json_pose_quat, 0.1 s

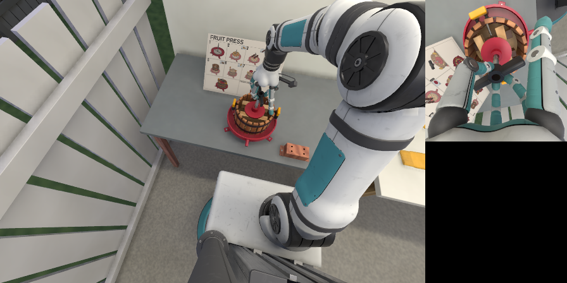R 538 120 249, 0 -1 -100, -25 97 -1, 24, tips 0 -20 146, 95 -31 143, 11 16 146, -12 16 146, -89 -29 145. Base. Camera 1 202 843, 41 10 -91, 24 -97 0
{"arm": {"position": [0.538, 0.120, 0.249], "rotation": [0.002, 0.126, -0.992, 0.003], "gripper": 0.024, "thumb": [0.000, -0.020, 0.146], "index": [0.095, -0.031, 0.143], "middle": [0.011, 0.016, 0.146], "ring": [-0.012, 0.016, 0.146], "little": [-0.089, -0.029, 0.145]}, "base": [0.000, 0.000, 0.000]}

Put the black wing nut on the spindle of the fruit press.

{"arm": {"position": [0.539, 0.120, 0.247], "gripper": 0.010, "thumb": [0.000, 0.009, 0.126], "index": [0.100, -0.032, 0.140], "middle": [-0.003, -0.007, 0.128], "ring": [0.002, -0.009, 0.127], "little": [-0.090, -0.029, 0.145]}}
